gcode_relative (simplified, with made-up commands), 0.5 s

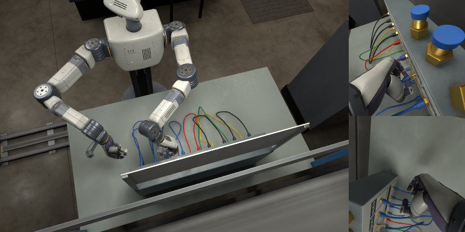R 645 -198 169, 46 78 -42, 0 -47 -88, 14, tips 17 26 106, 17 68 108, 6 43 74, -10 40 67, -22 39 60. L 701 -2 154, 38 -22 -90, -1 -97 24, 4, tips 19 -32 107, 18 -57 109, 6 -45 63, -11 -44 55, -22 -42 50. Base. Camera 981 -84 1350, -37 13 -92, 28 96 2

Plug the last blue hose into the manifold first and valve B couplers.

T2 G91 G1 X4.6 Y2.9 Z-0.8 A0.0 B0.0 C0.0 S0.0
T2 M100 (thumb) 0.2 -10.0 -6.9
T2 M100 (index) 1.7 8.7 -8.5
